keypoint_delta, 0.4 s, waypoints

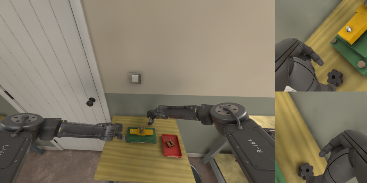R 95 613 469, -1 100 -1, -44 0 90, 26, tips 13 13 105, 12 66 106, 5 36 62, -8 34 55, -18 33 50. L -120 622 361, 0 100 0, -18 0 -98, 26, tips 13 -13 105, 13 -66 106, 6 -37 62, -8 -34 55, -18 -33 50. Base. Camera 672, 0 59 81, 100 0 0

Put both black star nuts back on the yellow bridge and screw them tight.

R500509500499500505503500497t500500500i500500500m500500499r500500500l500500500 L500500500501500505500500496t500500500i500499500m500500500r500500499l500500500 B500500500
